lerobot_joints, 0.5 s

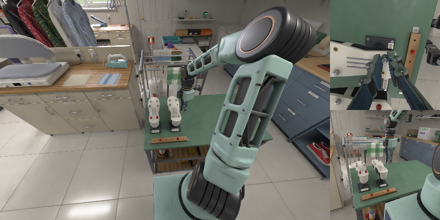R joints 34 33 37 106 -26 50 -95, 498 -42 220, -1 0 -100, -93 -36 1, 13. Torso joints 427. Base. Camera -1 128 782, 67 -6 -74, -9 -100 0
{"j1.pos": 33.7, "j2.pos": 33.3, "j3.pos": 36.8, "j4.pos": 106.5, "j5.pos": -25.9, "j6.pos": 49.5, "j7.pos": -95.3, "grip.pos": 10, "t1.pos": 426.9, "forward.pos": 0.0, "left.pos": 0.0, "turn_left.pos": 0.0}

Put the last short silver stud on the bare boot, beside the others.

{"j1.pos": 31.9, "j2.pos": 49.8, "j3.pos": 45.9, "j4.pos": 83.6, "j5.pos": -38.3, "j6.pos": 63.1, "j7.pos": -144.5, "grip.pos": 0, "t1.pos": 427.0, "forward.pos": -0.2, "left.pos": -0.2, "turn_left.pos": 0.0}
